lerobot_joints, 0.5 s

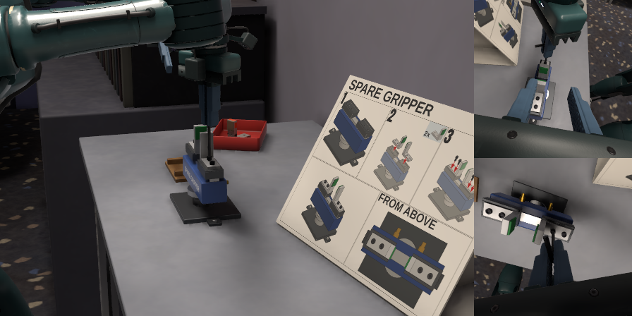R joints 97 8 -95 83 -83 87 -136, 454 34 192, 0 0 -100, 52 -86 0, 5. L joints 95 68 -95 105 -40 60 -68, 435 174 265, 0 -82 -58, -100 1 -1, 42. Torso joints 406. Base. Camera 144 -1207 541, 27 91 -31, 96 -28 0
{"right_j1.pos": 96.8, "right_j2.pos": 7.6, "right_j3.pos": -95.3, "right_j4.pos": 83.2, "right_j5.pos": -82.9, "right_j6.pos": 86.5, "right_j7.pos": -135.9, "right_grip.pos": 4, "left_j1.pos": 94.6, "left_j2.pos": 67.9, "left_j3.pos": -95.0, "left_j4.pos": 105.1, "left_j5.pos": -39.6, "left_j6.pos": 59.9, "left_j7.pos": -67.9, "left_grip.pos": 39, "t1.pos": 406.1, "forward.pos": 0.0, "left.pos": 0.0, "turn_left.pos": 0.0}

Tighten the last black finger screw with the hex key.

{"right_j1.pos": 96.7, "right_j2.pos": 7.5, "right_j3.pos": -96.0, "right_j4.pos": 83.4, "right_j5.pos": -83.1, "right_j6.pos": 85.9, "right_j7.pos": -123.7, "right_grip.pos": 0, "left_j1.pos": 94.6, "left_j2.pos": 67.9, "left_j3.pos": -95.0, "left_j4.pos": 105.1, "left_j5.pos": -39.5, "left_j6.pos": 59.9, "left_j7.pos": -67.9, "left_grip.pos": 39, "t1.pos": 406.0, "forward.pos": 0.0, "left.pos": 0.0, "turn_left.pos": 0.0}
